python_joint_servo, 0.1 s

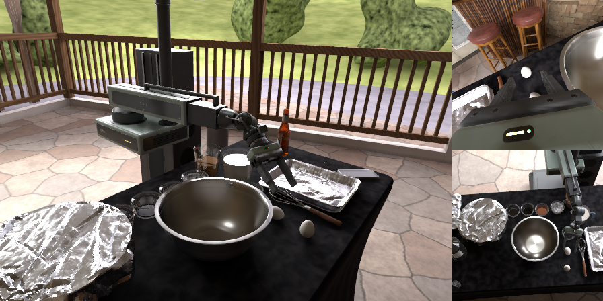R joints -96 109 -29 -41 37, 51 827 129, 24 79 -57, 95 -30 -1, 67. Torso joints 514. Camera 805 1202 587, -72 -58 -39, -64 77 3
arm.servo_j([-1.669, 0.109, -0.513, -0.710, 0.652])
arm.gripper.move(0.067)
torso.move(0.514)

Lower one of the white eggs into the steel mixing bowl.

torso.move(0.487)
